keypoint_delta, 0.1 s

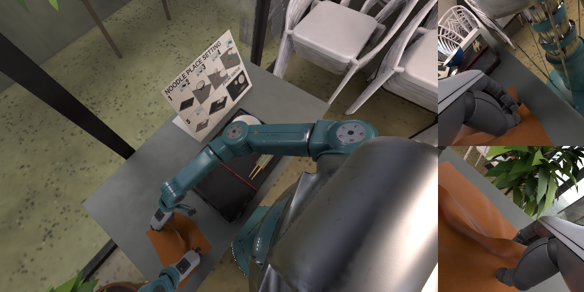R -263 865 49, -2 100 -1, -74 -2 -68, 22, tips 15 30 124, 21 65 125, 4 69 126. L -145 862 -86, 0 100 0, -67 0 -74, 0, tips 14 -45 122, 21 -58 125, 4 -56 124. Base. Camera 1681, -6 91 40, 100 6 0

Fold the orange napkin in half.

R502504503486499486518501515t502524492i499486495m500490497 L500500500t503488495i499512496m500503498 B500500500
